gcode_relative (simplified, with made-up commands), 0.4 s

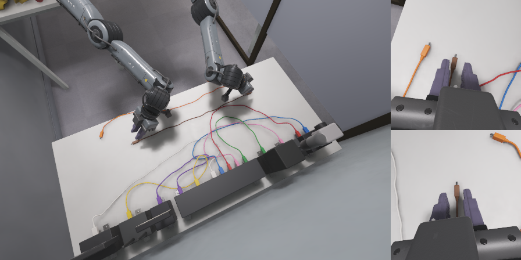R 666 -192 78, 10 -64 -76, -99 -16 0, 26. L 664 353 78, -4 64 -77, 100 7 1, 23. Base. Camera 984 -82 794, -30 16 -94, 42 91 2

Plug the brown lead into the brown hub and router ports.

T1 G91 G1 X0.5 Y-2.0 Z-2.5
T2 G91 G1 X-0.2 Y1.9 Z-2.6 A0.0 B0.0 C-0.2 S22.7
